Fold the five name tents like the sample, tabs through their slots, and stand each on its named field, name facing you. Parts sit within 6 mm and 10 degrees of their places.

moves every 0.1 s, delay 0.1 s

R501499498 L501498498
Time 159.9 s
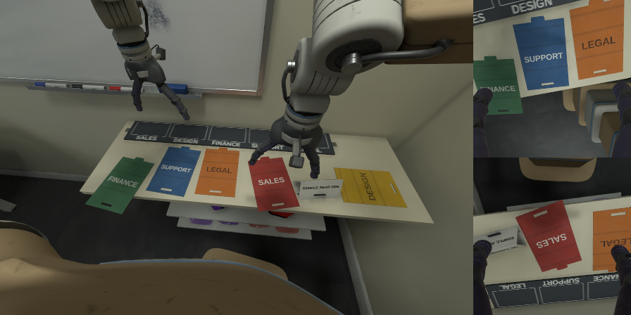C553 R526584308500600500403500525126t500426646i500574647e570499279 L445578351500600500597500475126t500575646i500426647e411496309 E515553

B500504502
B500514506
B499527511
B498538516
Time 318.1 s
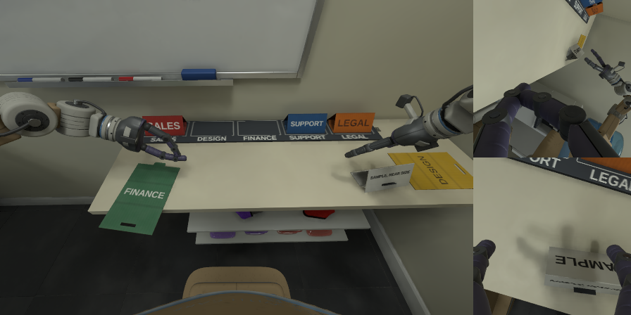C550 R594588333488591541596500527121t500430647i500568648e633516261 L461584331591541502538414535000t500474636i500467656e372541276 E500550

R500498499i500504499 Lt500494494 B500484501
Ri500506498 B501472501
Li500515499 B501460501
Lt500494495 B501450502
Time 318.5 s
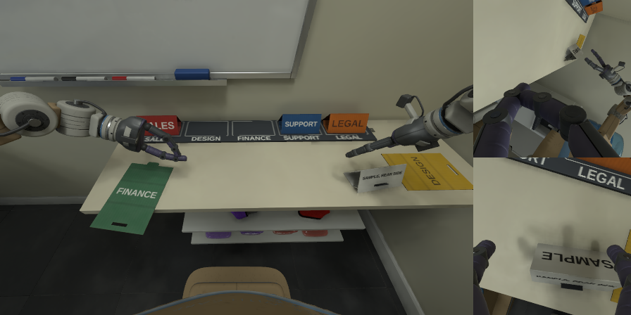C550 R594588333489591541596500527123t500430646i500569647e631516261 L461584331591541502538414535000t500474636i500467656e371541276 E500550

B501443503
Lt500493494 B501438502
B501437502
Lt500495495 B502439502
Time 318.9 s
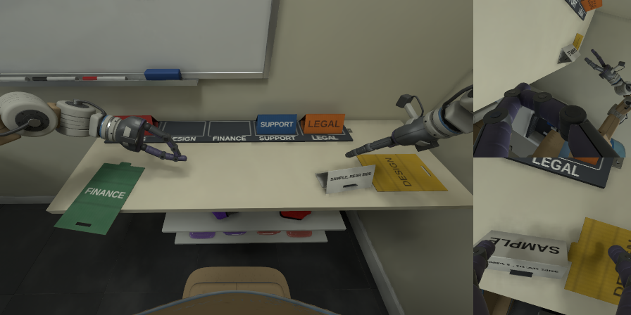C550 R594588333488591541596500527124t500430646i500570647e629516261 L461584331591541502538414535000t500474637i500467656e369541276 E500550

Lt500494495 B502442502
B501450502
Lt500493494 B500458501
Lt500494494 B500470501
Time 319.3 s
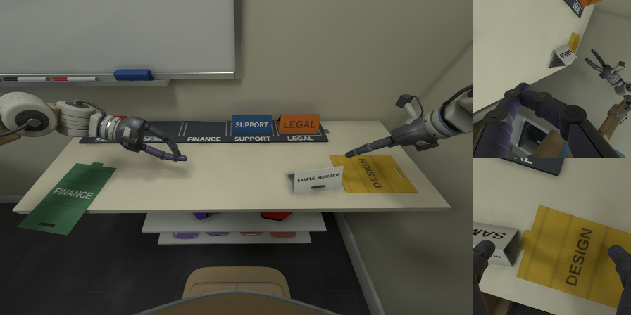C550 R594588333488591540596500527124t500430646i500570647e630516261 L461584331591541502538414535000t500474637i500467656e369541276 E500550

Lt500493493 B500483501
Lt500495495
hold
hold
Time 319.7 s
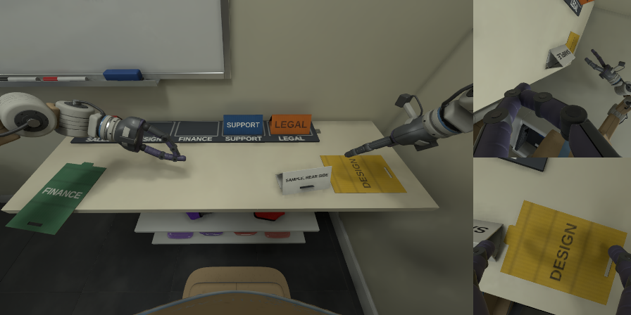C550 R593588333488591541596500528124t500430646i500570647e632516262 L460584331591541502538414535000t500474636i500467656e372541276 E500550

Lt500493495
hold
Lt500494495
Lt500494494
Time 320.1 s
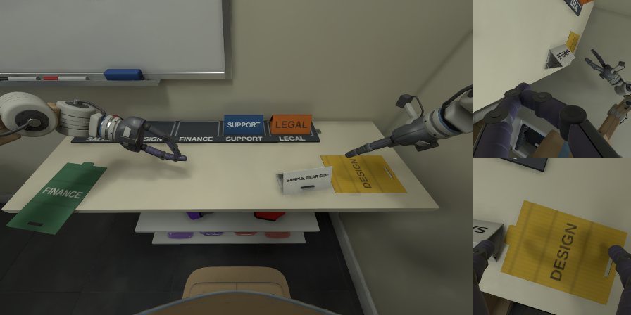C550 R594588333488591540596500527124t500430646i500570647e632516261 L461584331591541502538414535000t500474637i500467656e372541276 E500550

Lt500493494i500514499
Lt500493493
Lt500493494
R501506499 Lt500493493
R503523498 Lt500493494i500518498
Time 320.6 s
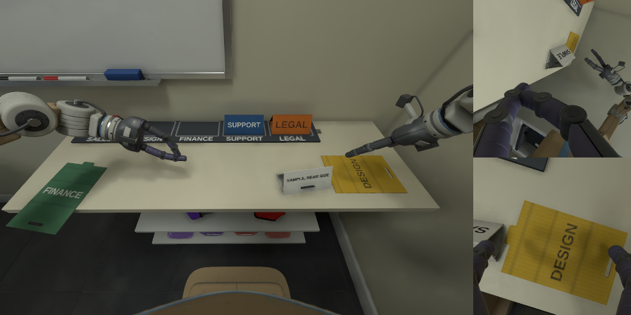C550 R594588333488591541596500527124t500430646i500570647e633516261 L461584331591541502538414535000t500474636i500467656e372541276 E500550

R505536497500501500500 Lt500495495i500515499
R505539497 Lt500493494
R505537497 Lt500493495i500514499
R504532497 Lt500494495i500514498
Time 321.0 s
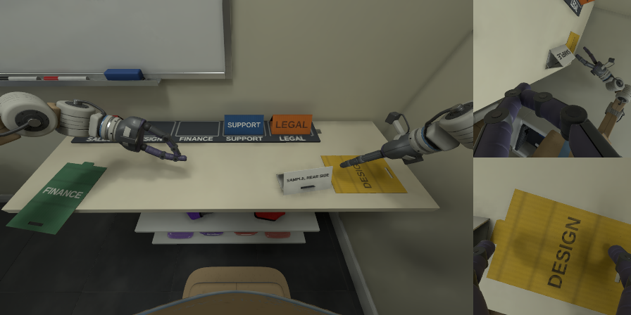C550 R595601333489591540596500527124t500430646i500570647e633522262 L461584331591541502538414535000t500475637i500467656e372541276 E500550

R502524498 Li500518497
R501516498 Lt500493493i500515498
R505508498500503500500 Lt500495495i500513499
R516504497499508500500
